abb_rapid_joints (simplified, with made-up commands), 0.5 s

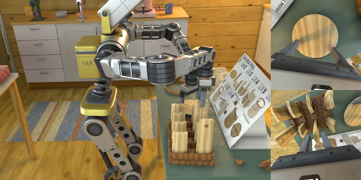R joints 107 47 -107 104 -82 87 -123, 441 -219 995, -1 -7 -100, 5 100 -7, 36. L joints 89 14 -113 88 -91 67 24, 430 24 839, 0 0 -100, -77 -63 0, 110. Torso joints 422. Base. Camera 230 -1203 1581, -7 88 -47, 100 5 -4
T_ROB_R: MoveAbsJ [106.9,46.8,-106.7,103.6,-81.8,86.7,-122.7], v10, fine, tool0;
T_ROB_R: g_MoveTo 36.0;
T_ROB_L: MoveAbsJ [88.5,13.7,-112.6,88.4,-90.8,67.1,24.4], v10, fine, tool0;
T_ROB_L: g_MoveTo 110.0;
Set_torso [422.4];
Set_base [0.0,0.0,0.0];

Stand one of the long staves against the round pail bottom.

T_ROB_R: MoveAbsJ [105.1,46.9,-107.4,103.9,-83.4,85.1,-122.4], v40, fine, tool0;
T_ROB_R: g_MoveTo 0.0;
T_ROB_L: MoveAbsJ [87.7,14.6,-113.3,89.7,-92.3,65.8,13.0], v20, fine, tool0;
Set_base [0.0,-0.1,0.0];
